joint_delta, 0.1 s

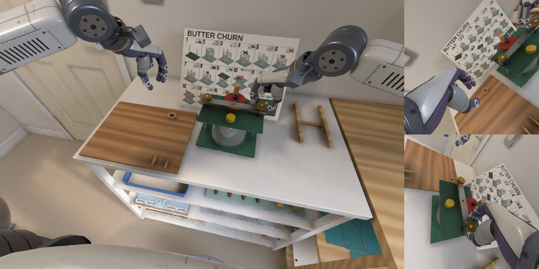R joints 98 42 -92 104 89 -56 12, 556 -76 177, 0 0 -100, 62 78 0, 21, tips 14 30 124, 23 66 125, 5 66 125, -10 43 56, -22 42 51. L joints 102 65 -86 115 81 -70 35, 531 240 232, 0 0 -100, -95 32 0, 30, tips 15 -24 124, 24 -69 125, 6 -70 126, -10 -40 66, -21 -39 59. Torso joints 645. Base. Head 12 51. Camera 124 15 531, 62 13 -77, 21 -98 0

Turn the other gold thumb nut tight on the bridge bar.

R513479488563312413873485t502516495i499493498m500493498r500500500l500500500 L498501499501498502501501t500500500i500500500m500500500r500500499l500500500 T502 B500500500
